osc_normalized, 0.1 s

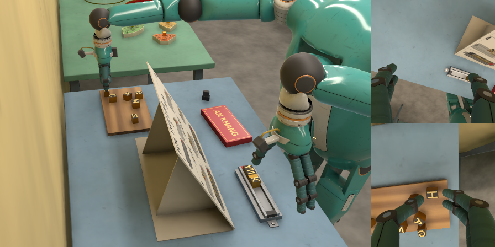R 555 -518 61, -1 -1 -100, -34 -94 1, 33, tips 0 -25 146, 12 25 147, -12 24 147. L 516 323 255, 0 0 -100, 0 -100 0, 126, tips 0 75 145, 12 -74 147, -12 -74 147. Base. Camera 1024 789 836, -43 -70 -57, -86 50 3

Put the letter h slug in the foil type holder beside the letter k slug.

[0.003, 0.001, -0.039, -0.005, 0.000, 0.014, 0.48, 0.000, 0.000, 0.000, 0.000, 0.000, 0.000, 0.000, 0.000, 0.000, 0.000, 0.000, 0.000, 0.000, 0.000, 0.000, -1.00, 0.000, 0.000, 0.000, 0.000, 0.000, 0.000, 0.000, 0.000, 0.000, 0.000, 0.000, 0.000]
